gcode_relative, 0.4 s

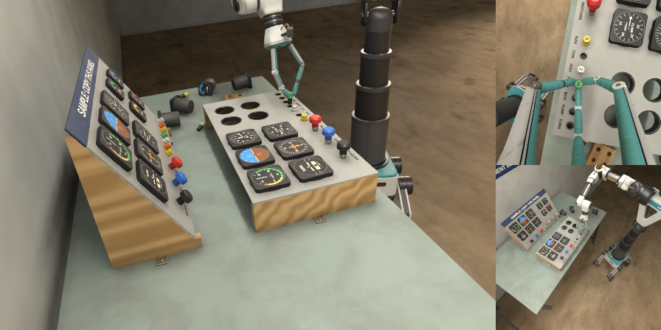R 444 -373 929, 33 19 -92, 3 -98 -19, 13, tips 0 -12 199, 11 7 200, -12 7 200. Base. Camera 1599 -413 1392, -85 -8 -53, -5 100 -8

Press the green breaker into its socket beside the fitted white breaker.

G91 G1 X-0.9 Y0.9 Z0.4 A0.0 B0.0 C0.0 S0.0
